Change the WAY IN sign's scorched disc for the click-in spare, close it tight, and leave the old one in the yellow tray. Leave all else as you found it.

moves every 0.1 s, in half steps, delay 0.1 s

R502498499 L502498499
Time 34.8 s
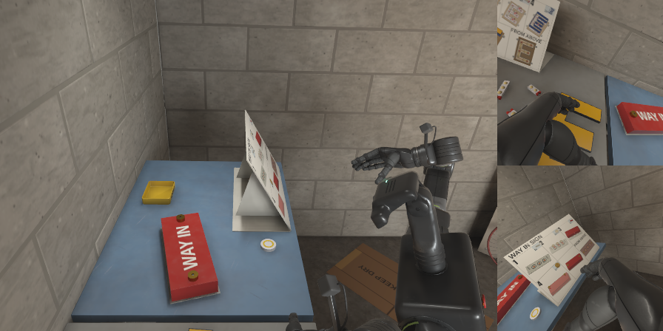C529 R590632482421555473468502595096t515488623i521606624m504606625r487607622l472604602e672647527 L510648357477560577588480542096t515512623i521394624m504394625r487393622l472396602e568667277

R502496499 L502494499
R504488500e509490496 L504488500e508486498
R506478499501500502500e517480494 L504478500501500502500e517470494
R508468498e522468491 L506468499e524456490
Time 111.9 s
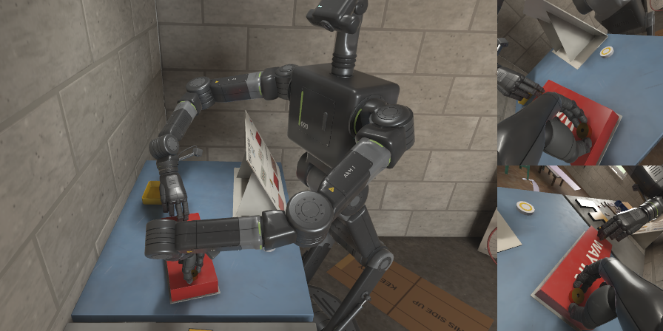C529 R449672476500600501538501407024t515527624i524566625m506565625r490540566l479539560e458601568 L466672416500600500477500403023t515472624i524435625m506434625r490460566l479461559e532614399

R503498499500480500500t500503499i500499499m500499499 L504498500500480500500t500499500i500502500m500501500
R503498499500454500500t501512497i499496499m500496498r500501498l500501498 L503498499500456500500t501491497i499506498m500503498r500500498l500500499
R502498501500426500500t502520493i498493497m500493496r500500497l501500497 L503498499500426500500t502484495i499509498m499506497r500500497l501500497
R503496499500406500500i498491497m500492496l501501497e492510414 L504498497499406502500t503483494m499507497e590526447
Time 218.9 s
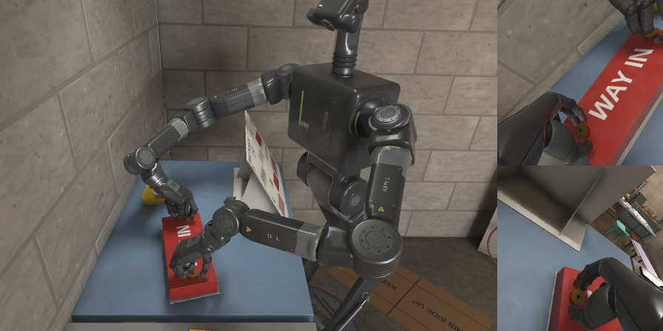C529 R449672476500600499600500499031t515524624i524570626m506570625r490540566l478539559e459611541 L467672416501600500600499498031t515477625i524431625m506430625r490459566l479461559e562618381

R502498501501386503500 L500496500497384501500
R501498503501384503500e509468432 L499498502498382499500
R501498503502408501500e505462453 L501498503498408499500
R499498502502452501500 L503498504496450498500
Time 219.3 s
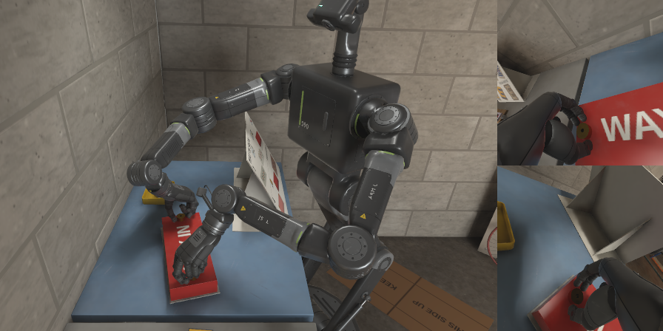C529 R449672476500600499573501568031t515524624i524570626m506570625r490540566l478539559e461606526 L466672416500600501573499568031t515477625i524431625m506430625r490460566l479461560e555628391

R501500503
hold
hold
Rt500503500i500496499m500497500 L502498501500502500500t500496500i500503500m500503500
R501498503500502500500t500504500i500494499m500496500 L500498500500504500500t500494500i500504500m500505500
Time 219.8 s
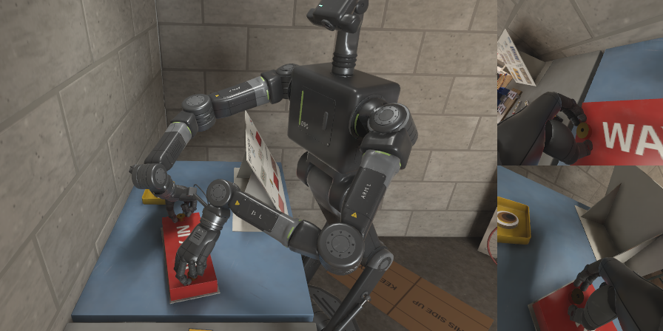C529 R449672476500600500564500577031t515524624i524570626m506570625r490540566l478539559e461603523 L467672416500600500564500577031t515477625i524431625m506430625r490460566l479461560e550630395

R501498503500504500500t500504500i500495500m500496500 L502498501500506500500i500504500m500505500
R501498503500508500500t500504500i500496500m500496500 L502498501500508500500t500495500i500504500m500505500
R502498501500514500500t500501500i500496500m500496500 L502498501500514500500t500499500i500502500m500502500
R502498501500526500500i500499500m500498500 L502498501500526500500t500492497i499503499m500503498r500500499l500500499
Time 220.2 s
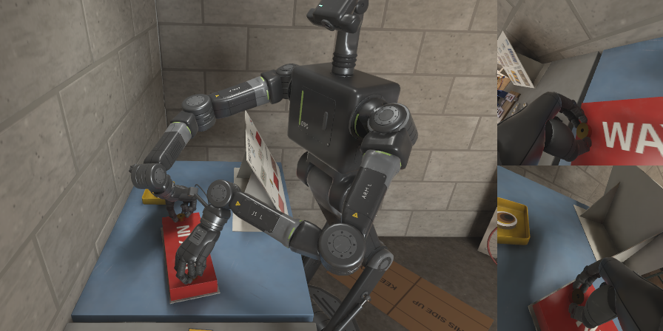C529 R449672476500600500566500575023t515528624i524564625m506566625r490540566l478539559e461603523 L466672416500600500566500575022t515472625i524435625m506435626r490460566l479461560e551630394

R502498501500558500500t501508498i499497499m500497499r500500499 L502498501500556500500t501484495i499506498m500507497r500500497l500500497
R502500501499590502500t502516495i499494498m499494497r500500497l501500497 L502500501500590500500t501479493i498509497m500509496l501500497e548464449
R502498501499610502500t503521493i498491497m499491496e484514567 L502498501502610501500r500500497
R502498501498612499500r500500497 L502498501502612501500t501480493m500509496r500500497l501499497
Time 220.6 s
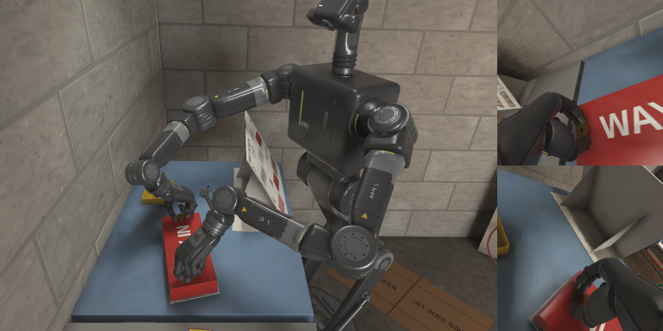C529 R449672476499600500588501547020t515529624i524563625m506564625r490540565l478539559e460605527 L466672416501600499588499547018t516470624i524437625m506436625r490460564l479461557e557627388

R502498501498604499500i498490497m500491497r500500497l501501498 L502498501502604501500e520446463
R502498501498594499500t502519494l501501498 L502498501502596501500t500481494r500500497l500500498
R502496501498588499500r500500497l500500498 L500496500502588501500r500500497l500500498
R502498501497586501500r500500497l500500498e500504589 L500496500502586501500
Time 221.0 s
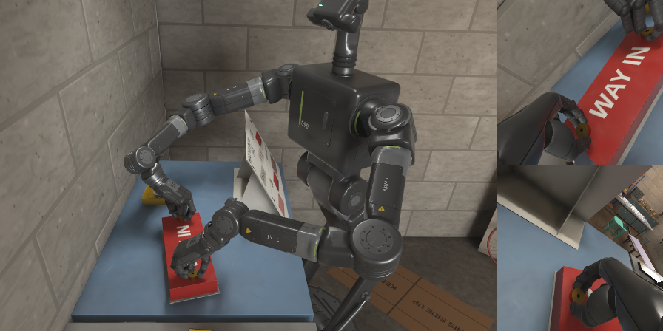C529 R449672476499600501598501478018t515530624i524563625m506564625r491540561l479540555e458608544 L467672416501600499598499478018t516469624i523437625m506436625r490460560l479460554e562616380

R502498501497584501500i498491497l500500498 L502496501502584501500
R502498501500588500500t501516495i498492497m500493497r499501498l500501498 L502498501502590501500r500499498l500499498
R500498500500596500500t501513497i499493498m500494498r499501498l500501498 L501498503502596501500
R499498502497598501500e509482575 L501498503502598501500
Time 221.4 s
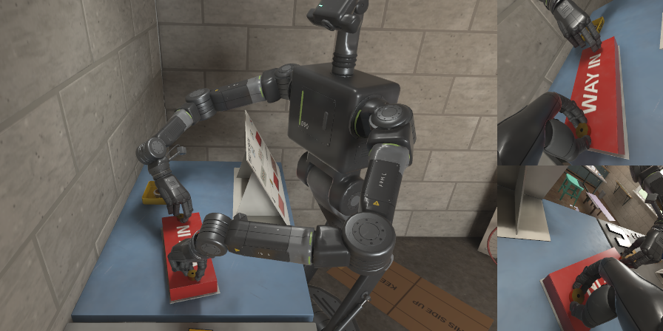C529 R449672476499600501569501428018t515530624i524563625m506564625r490540558l479540553e459609560 L467672416501600500570499428018t516469624i523437625m506436625r490460558l479460552e556614381

R499498502497592501500r500501499l500501499 L501496503500592500500r499499499l500499499
R501498503498584499500t502515496i498492498r500502499e509488546 L501496503500586500500
R502498501498582499500t502517494i498491497m500492496e518520535 L501498503500584500500
R503500499500582500500t502519494i498490497m500491496e527552526 L503498504500584500500t499481494r500498499
